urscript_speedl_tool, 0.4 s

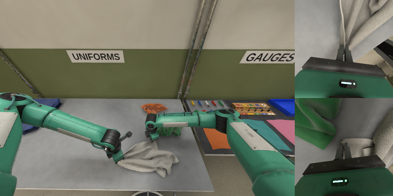R 34 691 346, 4 100 -8, 42 -9 -91, 5. L -164 633 217, 0 100 0, 54 0 -84, 5. Base. Head 0 40. Camera 1506, 0 64 76, 100 0 0

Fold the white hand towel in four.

speedl(in_tool([0.001, 0.007, -0.023, 0.03, 0.00, 0.02]), a=5) # right
rq_move(255) # right
speedl(in_tool([0.003, -0.001, -0.014, 0.00, -0.01, 0.03]), a=5) # left
rq_move(255) # left
set_base([0.000, 0.000, 0.000])
set_head([0.00, 0.00])
